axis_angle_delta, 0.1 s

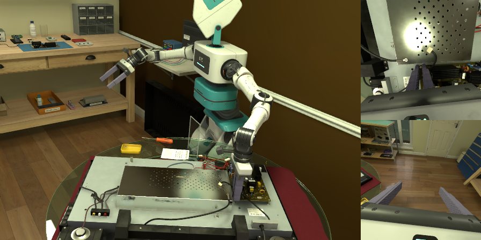R 648 -157 267, 81 11 -57, 13 -99 0, 128. L 304 767 94, 0 1 -100, -27 -96 -1, 11. Base. Camera 923 1664 888, -34 -84 -42, -94 35 6

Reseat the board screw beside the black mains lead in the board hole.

right position: 0.0 0.0 0.0
left position: 0.0 -0.1 0.0; rotation: -0.91 0.12 0.40 0.1; gripper: 1.1
base: 0.0 0.0 0.0
